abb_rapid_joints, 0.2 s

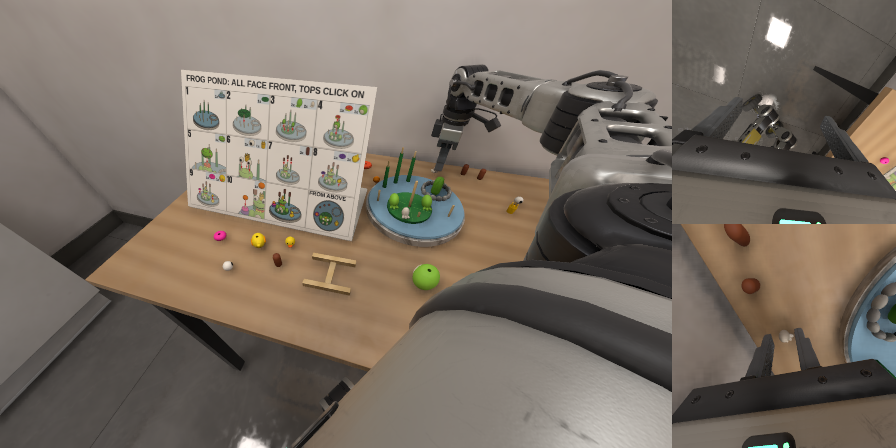R joints 78 78 -84 51 -89 84 -53, 372 -662 32, -1 -1 -100, -43 90 -1, 30. L joints 100 71 -91 116 -83 96 -91, 380 310 133, 0 0 -100, 70 -71 0, 110. Torso joints 333. Base. Head -40 47. Camera 102 -51 407, 53 -44 -73, -64 -77 0
T_ROB_R: MoveAbsJ [77.7,78.1,-84.2,50.7,-88.6,83.6,-53.3], vmax, fine, tool0;
T_ROB_R: g_MoveTo 29.9;
T_ROB_L: MoveAbsJ [100.1,71.3,-90.8,115.9,-83.4,96.3,-90.6], vmax, fine, tool0;
T_ROB_L: g_MoveTo 110.0;
Set_torso [333.4];
Set_base [0.0,0.0,0.0];
Set_head [-39.5,46.5];

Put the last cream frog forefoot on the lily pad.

T_ROB_R: MoveAbsJ [76.1,77.8,-84.5,50.2,-87.6,81.9,-53.6], vmax, fine, tool0;
